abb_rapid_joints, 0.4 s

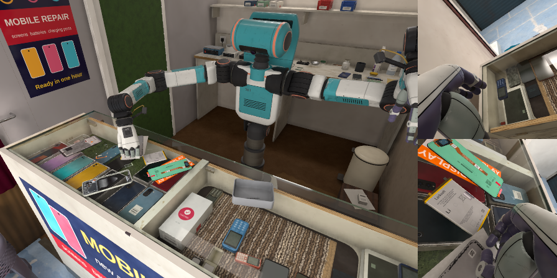R joints 85 53 -77 76 98 -70 -34, 608 -289 953, -9 -13 -99, 58 80 -16, 0, tips 17 38 104, 19 57 104, 6 36 87, -8 31 78, -18 33 70. L joints 124 84 -75 97 79 -102 26, 421 520 1241, 0 0 -100, -94 -34 0, 93, tips 15 10 122, 21 -103 119, 4 -105 123, -13 -106 119, -28 -102 98. Torso joints 375. Camera 1127 380 1550, -72 -44 -54, -52 85 0
T_ROB_R: MoveAbsJ [85.0,52.6,-76.9,75.9,98.3,-70.5,-33.6], vmax, fine, tool0;
T_ROB_R: g_MoveTo 0.0;
T_ROB_R: Set_thumb [17.3,38.3,104.0];
T_ROB_R: Set_index [19.0,57.3,103.5];
T_ROB_R: Set_middle [6.2,36.2,86.6];
T_ROB_R: Set_ring [-8.3,31.3,78.0];
T_ROB_R: Set_little [-18.4,32.6,70.3];
T_ROB_L: MoveAbsJ [124.4,84.4,-75.1,96.8,78.8,-101.9,26.1], vmax, fine, tool0;
T_ROB_L: g_MoveTo 93.1;
T_ROB_L: Set_thumb [15.0,9.7,122.0];
T_ROB_L: Set_index [21.2,-103.4,119.0];
T_ROB_L: Set_middle [4.0,-104.9,122.9];
T_ROB_L: Set_ring [-12.5,-105.6,119.4];
T_ROB_L: Set_little [-28.4,-101.5,98.4];
Set_torso [374.6];

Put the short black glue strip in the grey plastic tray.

T_ROB_R: MoveAbsJ [84.7,52.6,-77.0,75.9,98.2,-70.1,-33.7], vmax, fine, tool0;
T_ROB_R: g_MoveTo 0.3;
T_ROB_R: Set_thumb [17.4,38.1,104.2];
T_ROB_R: Set_index [18.7,57.4,103.6];
T_ROB_R: Set_middle [6.1,35.7,86.6];
T_ROB_R: Set_ring [-8.3,31.2,77.7];
T_ROB_R: Set_little [-18.1,32.9,70.8];
